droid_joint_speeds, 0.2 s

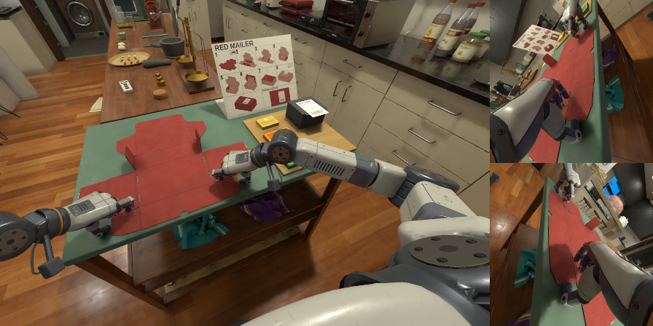R joints 37 56 -48 116 71 -48 -23, 508 -154 783, 24 11 -96, 41 89 21, 31, tips 15 14 107, 16 78 107, 6 43 74, -10 40 66, -21 39 60. L joints 44 62 -56 115 76 -42 -24, 507 175 783, 24 -10 -96, -42 89 -20, 31, tips 15 -15 107, 16 -78 107, 6 -43 74, -10 -40 66, -21 -39 60. Torso joints 575. Base. Camera 122 -33 1287, 63 -28 -72, -40 -91 0

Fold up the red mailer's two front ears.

[0.02, 0.00, 0.01, 0.02, 0.00, -0.02, 0.03, 0.68, 0.006, 0.005, 0.003, 0.000, 0.000, 0.000, 0.000, 0.000, 0.000, 0.000, 0.000, 0.000, 0.000, 0.000, 0.000, 0.02, 0.01, 0.01, 0.03, -0.01, -0.03, 0.04, 0.69, 0.000, 0.000, 0.000, 0.000, 0.000, 0.000, 0.000, 0.000, 0.000, 0.000, 0.000, 0.000, 0.000, 0.000, 0.000, 0.000, 0.000, 0.000, 0.00]
